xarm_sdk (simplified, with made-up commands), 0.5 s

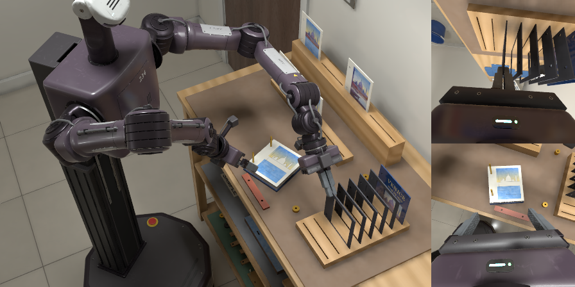R 384 102 153, 25 51 -83, 94 -31 9, 110. L 674 83 161, 54 -45 -71, 64 77 0, 2. Base. Camera 874 -925 1498, -32 59 -74, 90 42 -6
right.set_servo_cartesian([383.9, 102.0, 153.1, 173.6, -33.8, 75.2])
right.set_gripper_position(850)
left.set_servo_cartesian([673.6, 83.4, 161.2, -179.6, 44.8, 140.4])
left.set_gripper_position(18)
base.move(0.0, 0.0, 0.0)

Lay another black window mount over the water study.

right.set_servo_cartesian([383.9, 101.5, 153.3, 173.5, -33.8, 75.2])
left.set_servo_cartesian([662.0, 91.3, 206.8, -171.8, 45.8, 147.0])
left.set_gripper_position(2)
base.move(0.1, 0.0, 0.0)
